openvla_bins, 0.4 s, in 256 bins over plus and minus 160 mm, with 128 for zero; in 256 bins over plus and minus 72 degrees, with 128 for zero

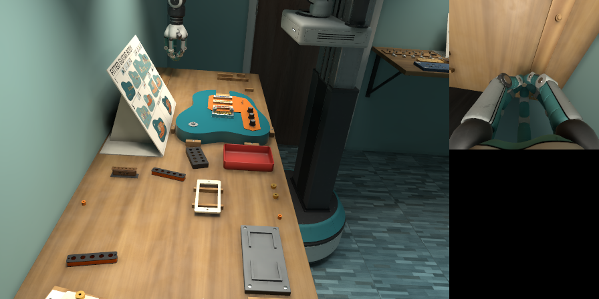R -227 -430 1758, -8 87 49, -76 -37 53, 6, tips 0 -11 147, 11 -3 148, 7 9 147, -6 9 148, -10 -3 147. Base. Camera 600, 7 -87 -49

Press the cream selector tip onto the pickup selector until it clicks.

184 165 68 128 128 128 0 128 129 127 127 129 127 128 128 128 129 127 126 130 128 128 128 128 128
